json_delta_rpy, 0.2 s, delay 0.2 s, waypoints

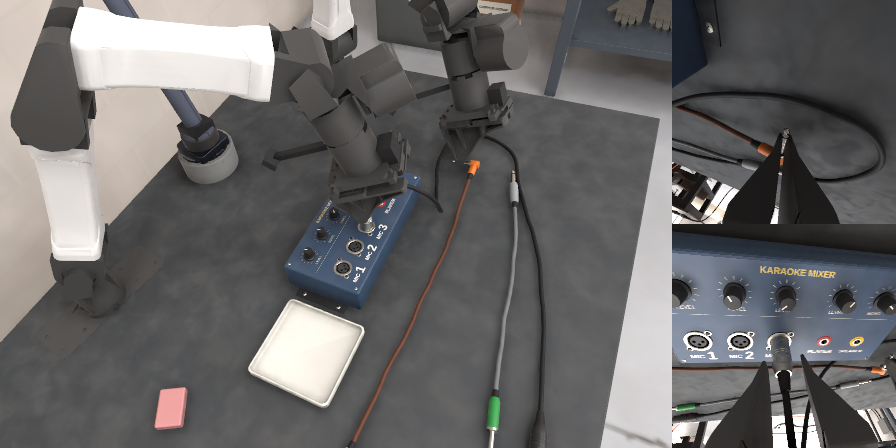R 347 -3 887, 30 19 -94, -46 89 4, 32. L 392 215 824, 41 -16 -90, -14 96 -24, 5. Camera 645 -367 1439, -44 45 -78, 80 59 -11

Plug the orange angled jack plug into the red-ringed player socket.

{"right": {"position": {"x": -5.4, "y": -2.0, "z": 71.5}, "rotation": {"roll": 5.4, "pitch": 11.6, "yaw": -17.5}, "grip": 0.50}, "left": {"position": {"x": -1.2, "y": -7.9, "z": 40.3}, "rotation": {"roll": 23.1, "pitch": -16.2, "yaw": -14.1}, "grip": 0.00}}
